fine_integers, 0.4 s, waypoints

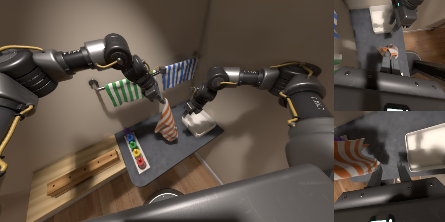R 528 -224 247, 21 23 -95, 36 -92 -14, 40. L 528 -77 386, 0 -49 -87, -100 1 -1, 2. Base. Head -11 49. Camera 127 -16 771, 65 -13 -75, -20 -98 0
52768,-22377,24703,-28822,-5163,-3699,4000,52797,-7732,38555,19228,-19467,5127,188,0,0,0,-1993,8512

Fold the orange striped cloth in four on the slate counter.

52768,-22370,24710,-28819,-5164,-3699,4000,53071,-7627,40185,18632,-20139,4661,41,-1,0,4,-1989,8512
